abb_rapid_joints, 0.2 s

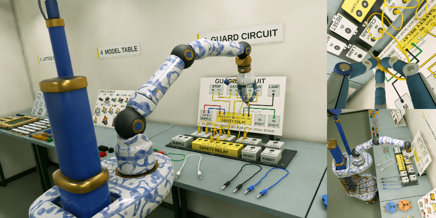R joints 12 48 -12 51 18 70 -35, 690 -163 1007, 24 5 -97, 95 19 24, 12, tips 0 -17 146, 11 1 146, -14 5 147. Torso joints 500. Base. Camera -553 -697 1322, 73 64 -24, 63 -77 -12
MoveAbsJ [11.7,47.5,-12.3,51.4,17.5,70.3,-34.6], vmax, fine, tool0;
g_MoveTo 12.0;
Set_thumb [0.0,-16.6,146.1];
Set_index [10.8,1.1,146.5];
Set_middle [-13.7,4.7,146.7];
Set_torso [499.7];
Set_base [0.0,0.0,0.0];

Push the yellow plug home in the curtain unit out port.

MoveAbsJ [12.3,51.4,-12.5,47.7,19.0,66.2,-30.9], vmax, fine, tool0;
g_MoveTo 0.0;
Set_thumb [0.0,-16.7,146.1];
Set_index [4.1,1.1,144.0];
Set_middle [-7.1,3.2,144.1];
Set_base [-0.1,0.0,0.0];
